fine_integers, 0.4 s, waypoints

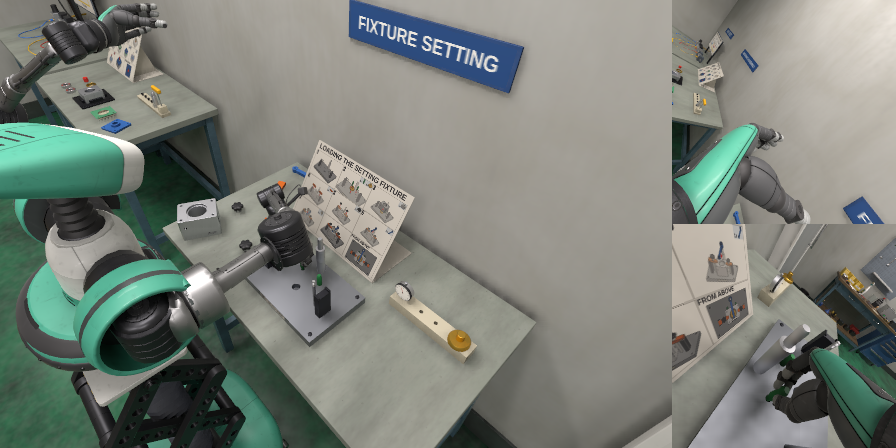R 474 -38 73, 1 1 -100, 0 -100 -1, 6, tips 15 37 125, 24 56 125, 7 60 125, -10 43 56, -22 42 51. L 382 335 693, 96 -25 -10, -25 -97 -4, 96, tips 15 12 123, 21 -106 124, 4 -106 125, -13 -107 122, -28 -104 102. Base. Camera 8 -691 963, 50 53 -68, 73 -68 0
47371,-3841,7254,-31348,-29,-82,645,1531,3656,12454,2398,5615,12492,676,5985,12534,-976,4268,5572,-2189,4163,5077,38177,33525,69288,22057,-3223,20066,9600,1505,1198,12309,2111,-10565,12424,396,-10619,12530,-1255,-10690,12154,-2814,-10439,10221,0,0,0

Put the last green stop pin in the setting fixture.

47396,-3834,6305,-31345,-34,-87,0,1634,5370,11846,2216,4975,12247,588,4809,11961,-1065,4232,5602,-2154,4163,5080,38166,33508,69296,22056,-3223,20067,9600,1502,1195,12309,2112,-10563,12425,395,-10616,12531,-1257,-10692,12153,-2815,-10437,10222,5,16,1
